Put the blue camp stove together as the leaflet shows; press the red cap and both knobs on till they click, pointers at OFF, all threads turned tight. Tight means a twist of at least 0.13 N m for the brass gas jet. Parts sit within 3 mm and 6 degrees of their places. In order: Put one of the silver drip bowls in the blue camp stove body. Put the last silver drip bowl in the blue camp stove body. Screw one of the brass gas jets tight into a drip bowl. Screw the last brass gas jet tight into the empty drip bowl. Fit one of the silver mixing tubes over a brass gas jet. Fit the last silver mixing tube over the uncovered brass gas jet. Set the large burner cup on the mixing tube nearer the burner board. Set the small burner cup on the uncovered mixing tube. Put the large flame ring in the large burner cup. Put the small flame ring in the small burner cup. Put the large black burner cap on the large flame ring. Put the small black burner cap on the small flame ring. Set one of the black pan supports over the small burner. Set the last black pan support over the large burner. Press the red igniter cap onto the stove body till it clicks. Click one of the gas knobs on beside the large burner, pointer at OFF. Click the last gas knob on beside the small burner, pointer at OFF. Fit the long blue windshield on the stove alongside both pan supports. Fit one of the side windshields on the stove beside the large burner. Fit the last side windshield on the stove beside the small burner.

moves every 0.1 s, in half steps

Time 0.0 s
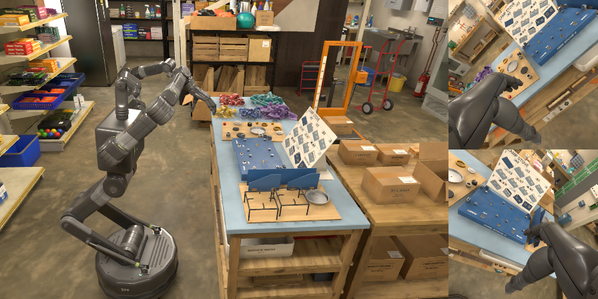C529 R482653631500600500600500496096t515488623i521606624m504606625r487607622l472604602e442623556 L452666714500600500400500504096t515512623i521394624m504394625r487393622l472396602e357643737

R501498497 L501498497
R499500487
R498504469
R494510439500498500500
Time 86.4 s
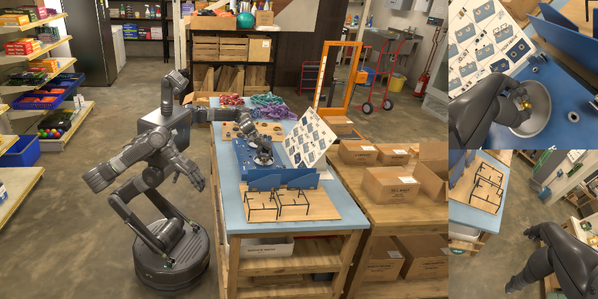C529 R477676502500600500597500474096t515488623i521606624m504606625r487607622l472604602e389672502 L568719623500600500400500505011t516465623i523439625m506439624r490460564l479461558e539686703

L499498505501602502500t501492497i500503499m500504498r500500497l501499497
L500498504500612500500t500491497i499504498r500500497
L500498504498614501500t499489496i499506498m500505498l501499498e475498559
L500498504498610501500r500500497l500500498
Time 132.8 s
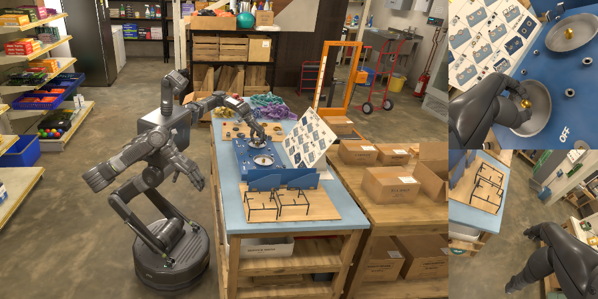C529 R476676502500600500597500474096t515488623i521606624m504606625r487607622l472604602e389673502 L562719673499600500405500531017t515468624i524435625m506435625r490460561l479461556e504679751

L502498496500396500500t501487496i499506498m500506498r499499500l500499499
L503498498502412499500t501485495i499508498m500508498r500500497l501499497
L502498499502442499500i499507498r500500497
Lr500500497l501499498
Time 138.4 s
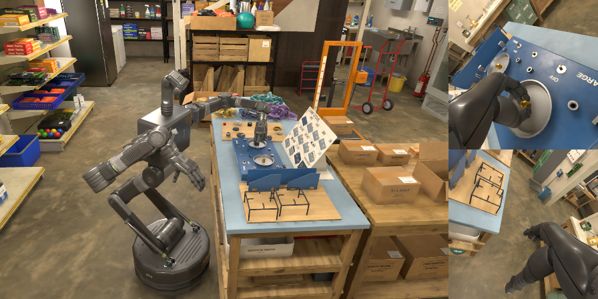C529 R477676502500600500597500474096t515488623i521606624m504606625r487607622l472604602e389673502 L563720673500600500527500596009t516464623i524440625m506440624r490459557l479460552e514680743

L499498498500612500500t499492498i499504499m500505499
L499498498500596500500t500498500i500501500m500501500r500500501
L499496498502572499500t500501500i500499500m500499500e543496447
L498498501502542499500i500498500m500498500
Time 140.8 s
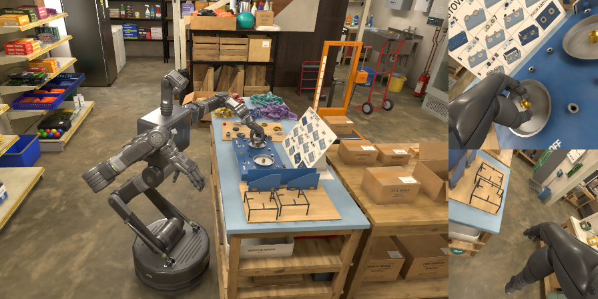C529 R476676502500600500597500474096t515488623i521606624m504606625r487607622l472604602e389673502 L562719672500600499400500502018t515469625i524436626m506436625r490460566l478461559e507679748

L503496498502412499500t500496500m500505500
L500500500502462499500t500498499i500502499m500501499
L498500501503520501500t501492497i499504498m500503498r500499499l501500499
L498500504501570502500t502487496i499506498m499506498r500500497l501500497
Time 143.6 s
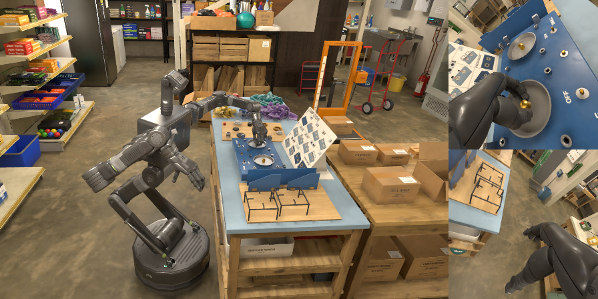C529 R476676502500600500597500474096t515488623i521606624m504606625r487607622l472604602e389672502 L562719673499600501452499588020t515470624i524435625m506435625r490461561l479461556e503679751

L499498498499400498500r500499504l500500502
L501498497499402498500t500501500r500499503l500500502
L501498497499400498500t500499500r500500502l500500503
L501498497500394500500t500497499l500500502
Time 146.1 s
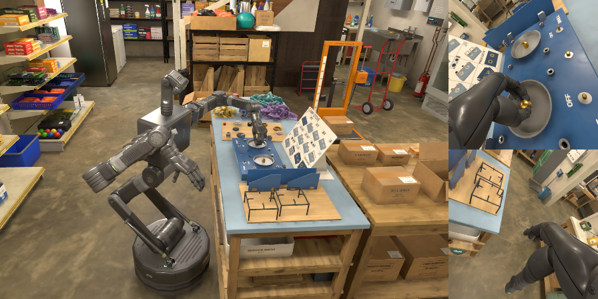C529 R477676502500600500597500474096t515488623i521606624m504606625r487607622l472604602e389673502 L563719673500600501462499592009t515464623i523440625m506440625r490459557l478459551e503679751

L502500499500610500500
L500498500500614500500
L500500500498618501500t501483494i499509497m500508497e578506435
L499500498500618500500t501485495i499508497m500507497
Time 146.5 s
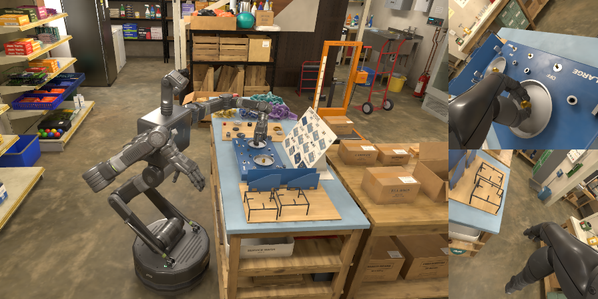C529 R477676502500600500597500474096t515488623i521606624m504606625r487607622l472604602e389673502 L563719673500600500536500593009t515464624i523440625m506440625r490457556l478458551e516680741

L499498498500606500500t501493498i499503499m500503499
L499498498500586500500t501500500i500499500m499500500
L498498501502538499500t500500499i500498500m500499500
L498500501502482499500t500501499i500498500m500498500
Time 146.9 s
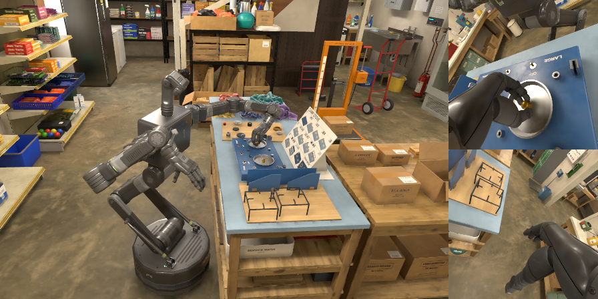C529 R477676502500600500597500474096t515488623i521606624m504606625r487607622l472604602e390673502 L563719672500600499581501559012t516467624i524439625m506440625r490457556l478458551e526681730

L497500502502432499500t499501499i500497500m500497500
L498498504500402500500t499502500i500497500m500496500e440492566
L498498504500388500500m500498500
L498498501500384500500
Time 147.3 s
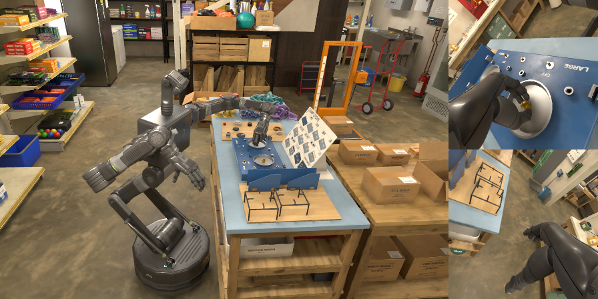C529 R477676502500600500597500474096t515488623i521606624m504606625r487607622l472604602e389672502 L563719673500600500536500593018t515469624i524436625m506436625r490457556l478458551e516680741

L498500501500384500500t500502500r500501502l500501501
L498498501499388498500m500499500r500502506l500502505
L497498499499392498500t500502501r500502505l500501504
L499496498499398498500r500503504l501501506
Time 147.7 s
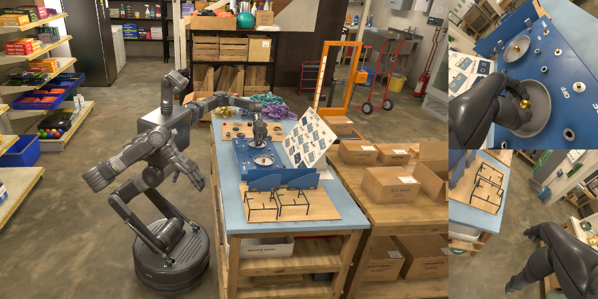C529 R476676502500600500597500474096t515488623i521606624m504606625r487607622l472604602e389672502 L563720673499600501461499592020t515471624i524436625m506435625r490459561l478460554e503678751

L501496497499402498500i500499501r500502503
L501498497499404498500r500501503l501501504
L499498498499404498500m500500501l500500502
L499498498499412498500
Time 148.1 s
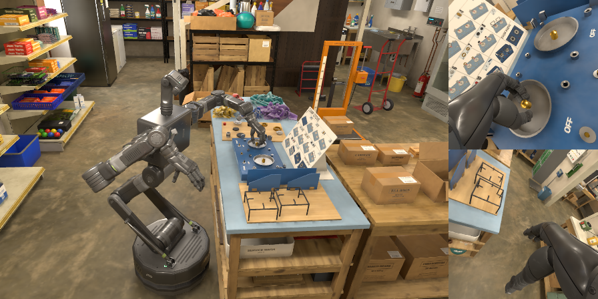C529 R476676502500600500597500474096t515488623i521606624m504606625r487607622l472604602e389672502 L562720673499600500413500550022t515471625i524434626m506435625r490461564l479461559e501678752

L501498497499422498500t500497500i500504500r500499502l500500501
L502500499500450500500t500494500i500507500m500505500
L502500499501476502500i500507500m500506500
Lt500495500i500507500m500506500
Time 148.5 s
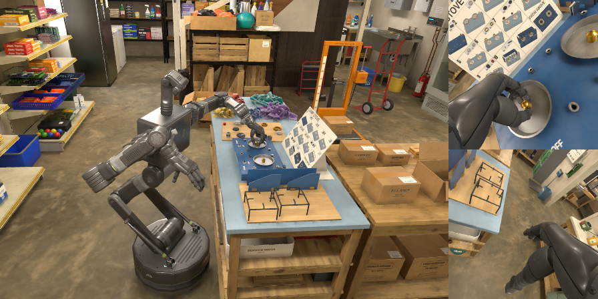C529 R476676502500600500597500474096t515488623i521606624m504606625r487607622l472604602e389672502 L562719672500600499401500515013t515467625i524439626m506438626r490460566l479461560e507679749

Lt500499500i500502499
Lt501491497i499506498m500504498r500500499l500500499
Lt502483494i498510496m500507496r500500497l500500497
Lt503476490i497514495m499511494l501500497
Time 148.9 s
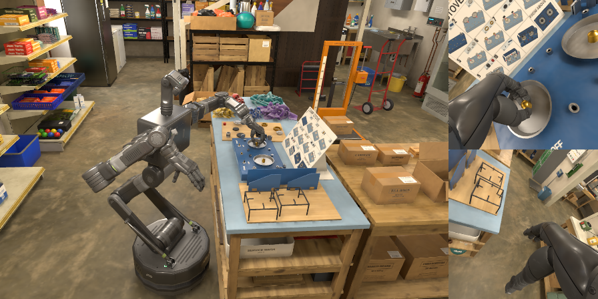C529 R476676502500600500597500474096t515488623i521606624m504606625r487607622l472604602e389672502 L563719672500600500401500514010t515465624i524441626m506440625r490460564l479461558e507679749

Lr500500497
Li497514495r500500497l501499497
Lm500511495
Lr500500497
Lr500500497l500500498
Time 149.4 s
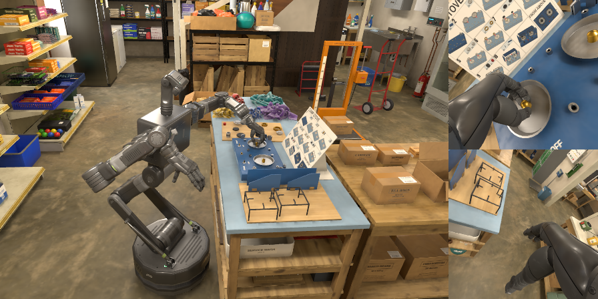C529 R476676502500600500597500474096t515488623i521606624m504606625r487607622l472604602e389672502 L562719672500600500401500514008t515464624i524441626m506441625r490460561l479460555e507679749

hold
Lr500499497l500500498
hold
hold
L500498500500518500500t502478491i497514494r499499499l500499499
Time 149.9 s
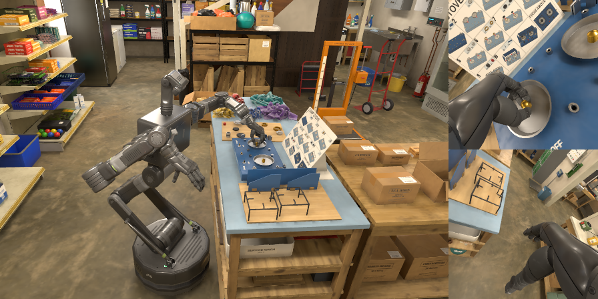C529 R476676502500600500597500474096t515488623i521606624m504606625r487607622l472604602e389672502 L562719672500600500401500514008t515464624i524441626m506441625r491459557l479460552e507679749

L501498502500536500500
L501498502500546500500
L501498502500548500500i497513495r500498499l500499499
L500498500499546498500
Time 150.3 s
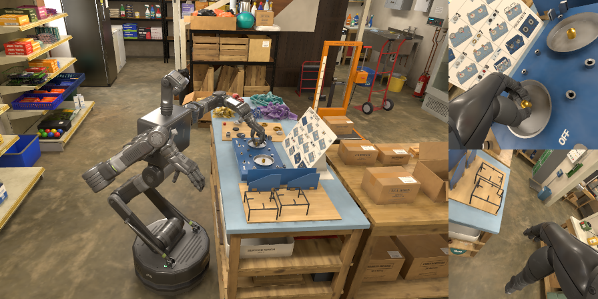C529 R476676502500600500597500474096t515488623i521606624m504606625r487607622l472604602e389672502 L563720673499600500409499541007t515464624i525442625m506441625r490458556l478459551e503679752

L500498500499546498500
L500498500500546500500
L500498500500548500500t500485495i497510497m500506497
L500498500500548500500
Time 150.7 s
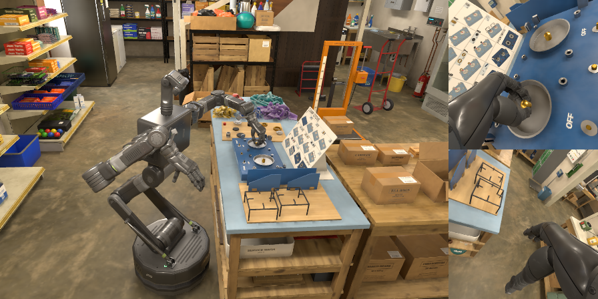C529 R476676502500600500597500474096t515488623i521606624m504606625r487607622l472604602e389672502 L563720673500600500426500567007t515464624i525442626m506441625r490457556l478458551e500678753

L500498500500546500500
L500498500500546500500
L500498500500548500500
L500498500500548500500
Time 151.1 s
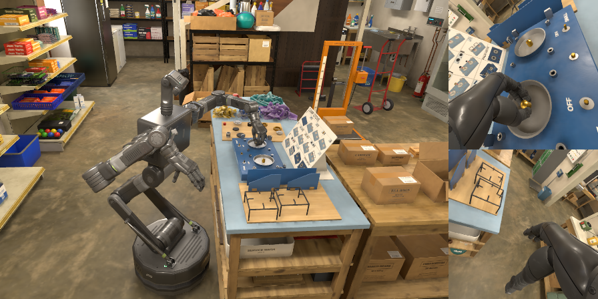C529 R476676502500600500597500474096t515488623i521606624m504606625r487607622l472604602e389672502 L563720673500600500451500587008t515465624i525442626m506441625r490457556l478458551e502679752

L500498500500548500500
L500498500500546500500
L500498500500546500500e526498485
L500498500500546500500
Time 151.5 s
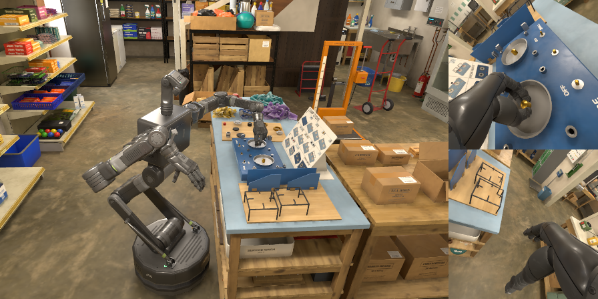C529 R477676502500600500597500474096t515488623i521606624m504606625r487607622l472604602e389672502 L563720673500600500480500598008t516464624i525442626m506441625r490457556l478458551e506679750

L499498498500548500500
L497498499500548500500t499483494i497511496
L497498499500548500500t499481493i497512495m500507497
L497498499502548499500t499479492i497514495m500508497e531496477
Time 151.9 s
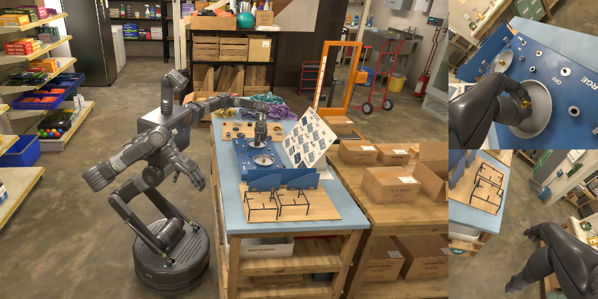C529 R477676502500600500597500474096t515488623i521606624m504606625r487607622l472604602e389672502 L563720673500600499512501599007t517464624i524442626m505442624r490457556l478458551e511680746

L497496499502546499500t498478491
L498496501500534500500t497477491
L497498499501524502500i497514494
L496498500500518500500
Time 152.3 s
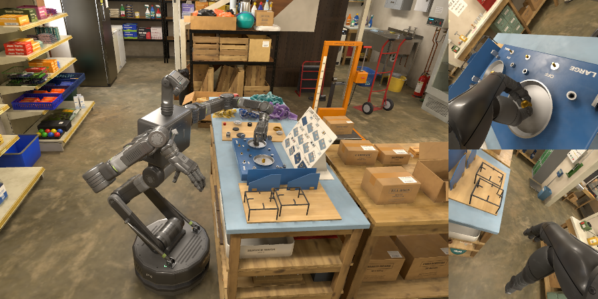C529 R477676502500600500597500474096t515488623i521606624m504606625r487607622l472604602e389673502 L563720673500600499536501593006t518464624i525442626m505443625r490457556l478458551e516679742

L496498500502516499500
L497496502502516499500t495478491
L496496500503516501500
L496496500501516502500t494478490i496515494
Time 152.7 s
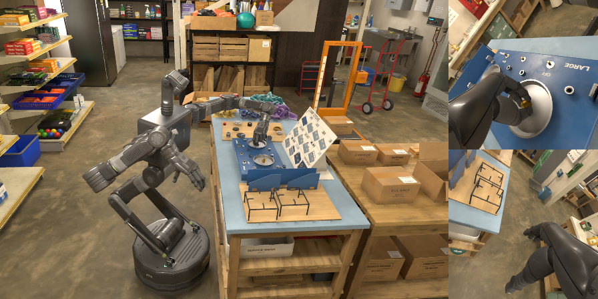C529 R477676502500600500597500474096t515488623i521606624m504606625r487607622l472604602e389673502 L563720673500600500546500589006t519464624i525442626m505444625r490457556l478458551e518680740

L496496500501516502500
L496496500500516500500
L496496500502516499500t492478491m501505497
L497496502502516499500
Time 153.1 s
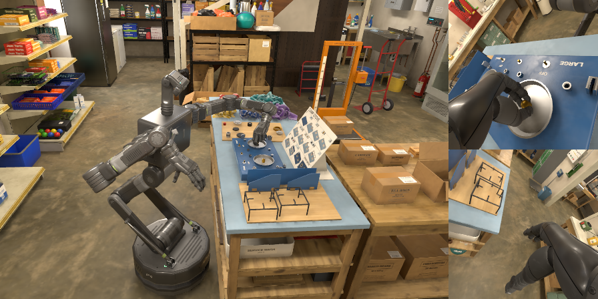C529 R477676502500600500597500474096t515488623i521606624m504606625r487607622l472604602e389673502 L563720672500600499555501584006t519464624i524441626m505444624r490457556l478458551e520680738

L497498499500498500500
hold
Lt490478490m501504498
hold
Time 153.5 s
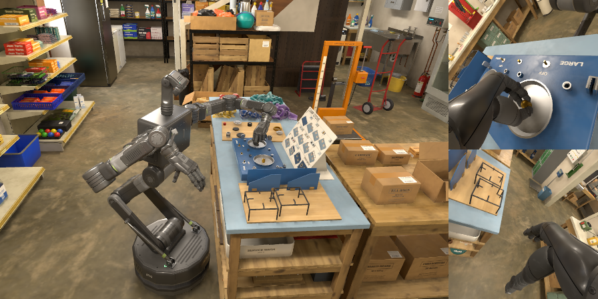C529 R477676503500600500597500474096t515488623i521606624m504606625r487607622l472604602e389673502 L564720672500600499554501584007t518464624i524441626m505444624r490457556l478458551e520680738

hold
Lt495485494i498511496m500503498
Lt498495499i500503499m500501500
Lt500501500i500499500m500499500
Li500498500m500498500
Lt499501500i499498500m500497500
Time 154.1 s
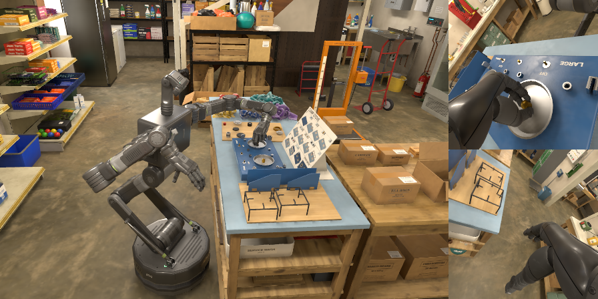C529 R477676502500600500597500474096t515488623i521606624m504606625r487607622l472604602e389673502 L563720672500600499554501584010t519467625i524440626m505443625r490457556l478458551e520680738

L498498501t499501500i500497500m500497500
Lt498505499i500494499m500493500r500501502l500501501
Lt497507499m501491500r500502504l500502504
Lm501494501r500503505l501503504
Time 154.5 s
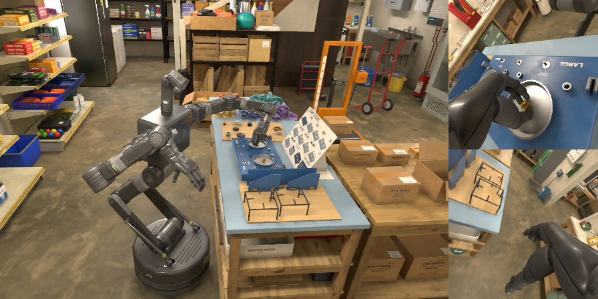C529 R477676502500600500597500474096t515488623i521606624m504606625r487607622l472604602e389673502 L563720672500600499554501584021t517471624i524435625m505436624r490458557l478459552e520680738

Lt498502500i500499500r500501506l501501505
hold
Lm500501500r500500504l500500503
Ll500501502
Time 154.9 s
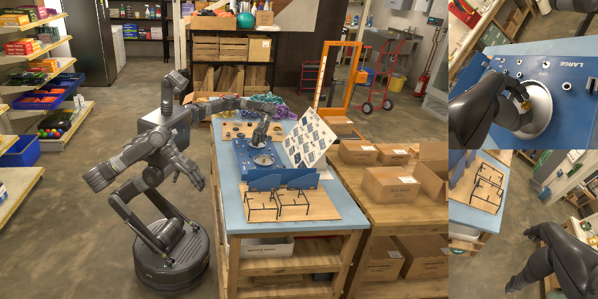C529 R477676502500600500597500474096t515488623i521606624m504606625r487607622l472604602e389673502 L563720672500600499554501584025t516473624i524434625m506433625r490459564l478461558e520680738

Lr500500502l500500502
hold
Lr500500501
L498496501
L498490501
L500480500
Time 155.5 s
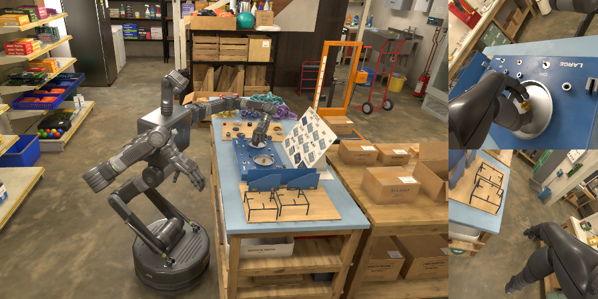C529 R477676502500600500597500474096t515488623i521606624m504606625r487607622l472604602e389673502 L563719672500600499554501584024t516473624i524434625m506434625r490460566l478461559e520680738

L500472500
L498464504t499504500i500496500m500495500
L484460516500498500500t499508500i500492500m500491500
L468462536500496500500
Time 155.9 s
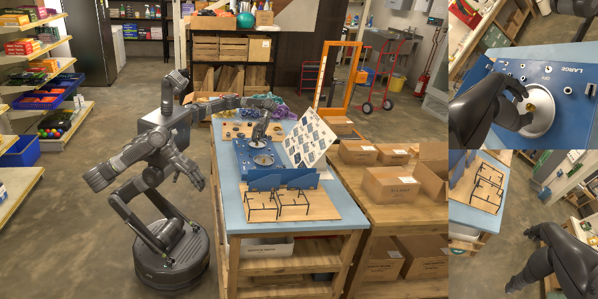C529 R477676502500600500597500474096t515488623i521606624m504606625r487607622l472604602e389673502 L562713673500600499554501584032t515477624i524430625m506429625r490460566l478461559e519679738

L444472562500494500500
L425486582500494500500m500499500
L416494593500492500500
L414496594501492502500
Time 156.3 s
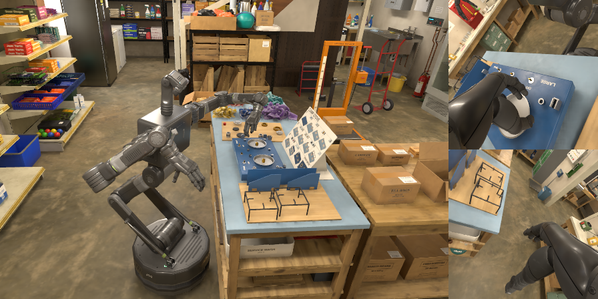C529 R477676502500600500597500474096t515488623i521606624m504606625r487607622l472604602e389673502 L549709688501600499550500587040t514481624i524426625m506425625r490460566l478461559e504678751

L414498594501490502500
L414500594501490502500e378498550
L414502594501490502500e376504539
L416508590501492502500e379504528
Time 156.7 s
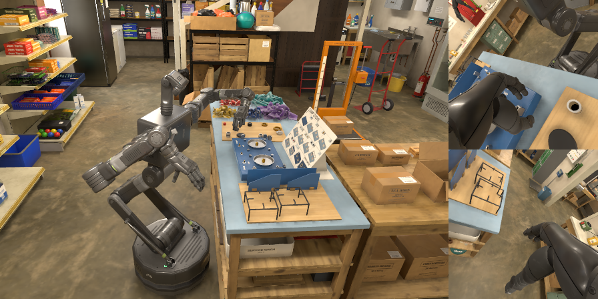C529 R476676503500600500597500474096t515488623i521606624m504606625r487607622l472604602e389673502 L532709707501600500544500590040t514481624i524426625m506425625r490460566l478461559e480677761

L428524578501494502500e394502517
L444536562501496502500e415502509
L467540538
L487532517
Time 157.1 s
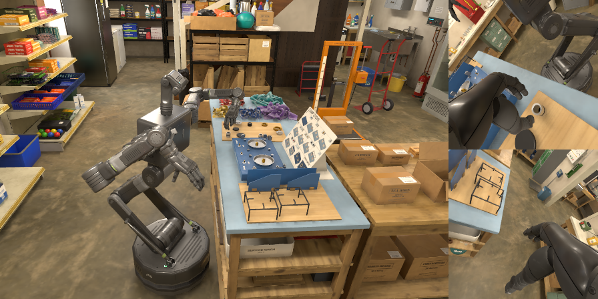C529 R476676503501600500597499474096t515488623i521606624m504606625r487607622l472604602e389672502 L520715719500600500541500591040t514481624i524426625m506425625r490460566l478461559e462678763

hold
L502506499
hold
hold
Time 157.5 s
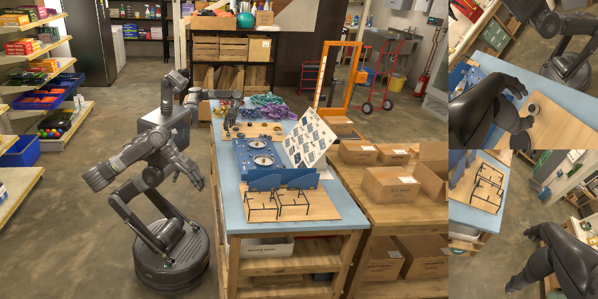C529 R476676503500600500597500474096t515488623i521606624m504606625r487607622l472604602e389672502 L519718720500600500541500591040t514481624i524426625m506425625r490460566l478461559e462678763

hold
hold
L503498498
L505498497
hold
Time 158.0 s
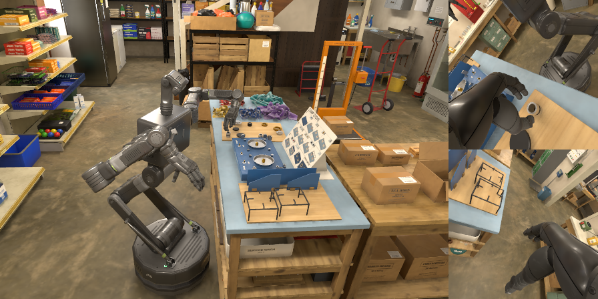C529 R476676503500600500597500474096t515488623i521606624m504606625r487607622l472604602e389672502 L520718720500600500541500591040t514481624i524426625m506425625r490460566l478461559e462678763

hold
hold
L503512498
L502526496500498500500
L501536497
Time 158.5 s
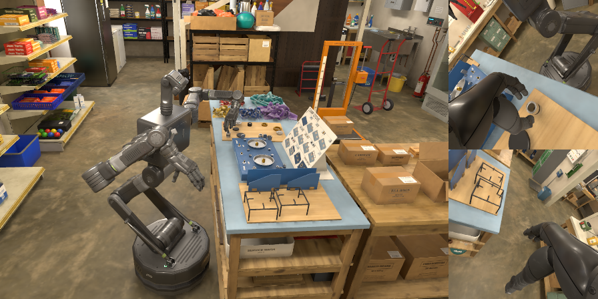C529 R476676503500600500597500474096t515488623i521606624m504606625r487607622l472604602e389672502 L520720720500600500540500591040t514481624i524426625m506425625r490460566l478461559e462678763

L502538499t501497500i500502500m500503500
L503534501t501492500i500508500m500509500
L502524499t500497500i500503500m500503500
L502512499t500495499i500502500m500502499r500500499
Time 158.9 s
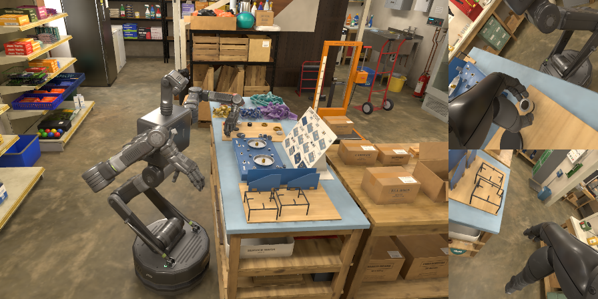C529 R476676503500600500597500474096t515488623i521606624m504606625r487607622l472604602e389672502 L520727720500600500540500592030t515476624i524431625m506431625r490460566l478461559e462677763

Lt500500501i500501500m500502500r500500501
Lt500498500i500504500m500505500
Lt500498500i500504500r500500501
Lt500495500i500504500m500504500
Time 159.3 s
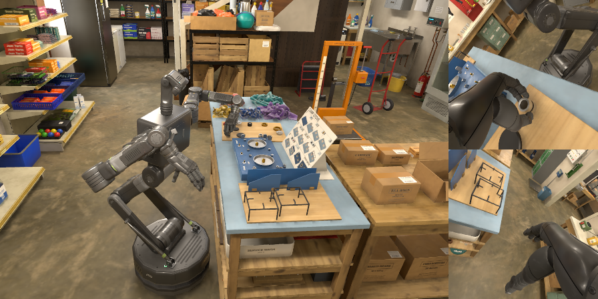C529 R476676503500600500597500474096t515488623i521606624m504606625r487607622l472604602e389672502 L520728720500600500540500592025t515474624i524433625m506434625r490460567l478460559e461677763

Li500503500
Lt500501500i500501500m500501500
Lt500495498i499502499m500503498r500500499
Lt501488496i499505498m500506497r500500497l501500498
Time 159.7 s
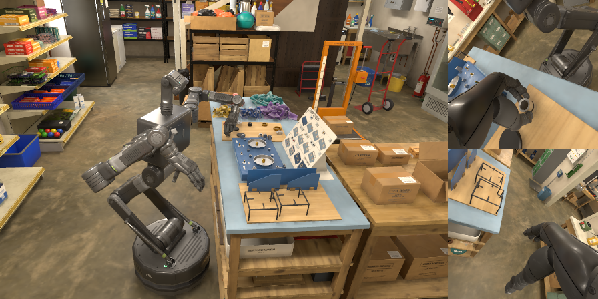C529 R476676503500600500597500474096t515488623i521606624m504606625r487607622l472604602e389672502 L520727720500600500540500592023t515473624i524435625m506436625r490460566l478460559e461677763

Lt501483495i499507498m500508497
Lt501485496r500500497l501500497
Li499507498r500500497
Lr500500497l500500498
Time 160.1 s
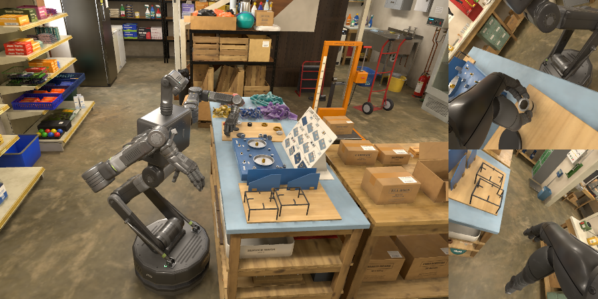C529 R476676503500600500597500474096t515488623i521606624m504606625r487607622l472604602e389672502 L520727720500600500540500592020t515471623i524436625m506436625r490460563l479460556e461677763

Lr500500497l500500498
L502498499r500500497l500500498
L502490499
L502476496r500499497l500499498
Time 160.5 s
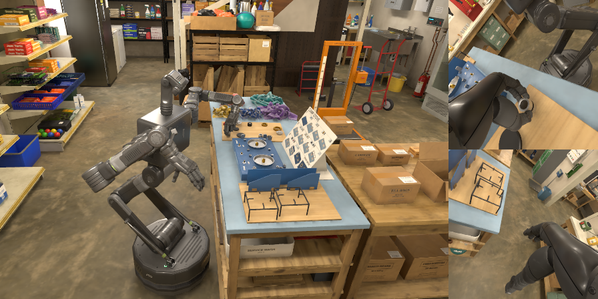C529 R476676503500600500597500474096t515488623i521606624m504606625r487607622l472604602e389672502 L520727720500600500540500592020t515471624i524436625m506436625r490460559l479460554e461677763

L505448490
L512424477
L527414449r499499499l500499498e552504497
L542420419e582506493
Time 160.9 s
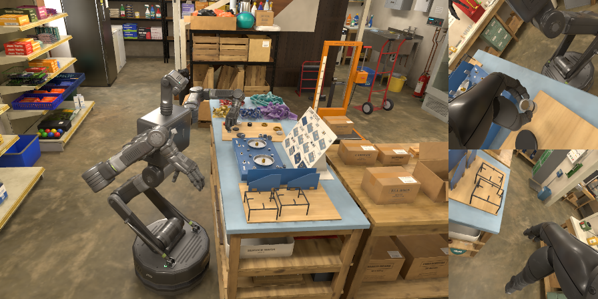C529 R476676503501600500597499474096t515488623i521606624m504606625r487607622l472604602e389673502 L522714715500600500540500592020t515471624i524436625m506437625r490459557l478459552e466677763

L554440395
L559460385r500499499
L563482379
L563492376
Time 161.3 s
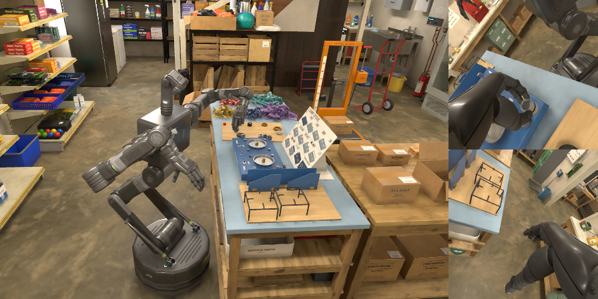C529 R476676503500600500597500474096t515488623i521606624m504606625r487607622l472604602e389673502 L533705694500600500540500592020t515471624i524436625m506437625r490458556l478459551e488677758

L563498376
L562500374
L563500376
L563500376e603496415
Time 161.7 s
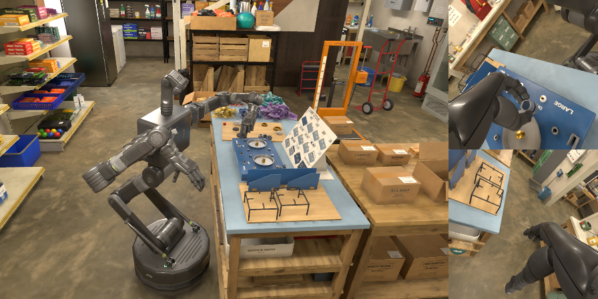C529 R476676502500600500597500474096t515488623i521606624m504606625r487607622l472604602e389673502 L545705669499600500540500592020t515471624i524436625m506437625r490458556l478459551e511678746

L563500376e594492409
L563500379
L562500377
L563502379
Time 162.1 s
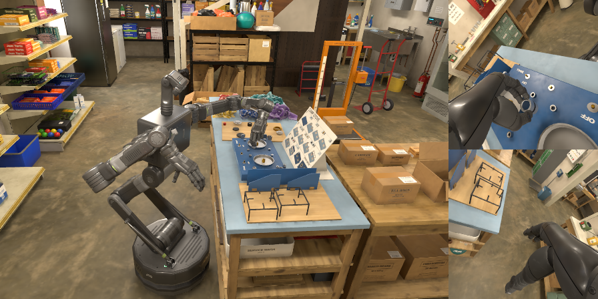C529 R477676502500600500597500474096t515488623i521606624m504606625r487607622l472604602e389673502 L558705645499600500540500592020t515471624i524436625m506437625r490458556l478459551e529677726

L559506388
L550512405e543496404
L534520436e525498436
L519524465
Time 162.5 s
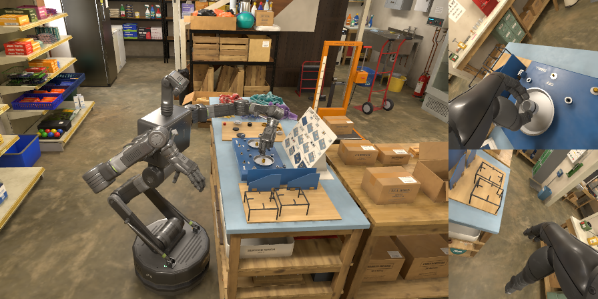C529 R477676502500600500597500474096t515488623i521606624m504606625r487607622l472604602e389673502 L567707625499600501540500592020t515471624i524436625m506437625r490458556l478459551e538676707

L507518491
L502508503
hold
hold
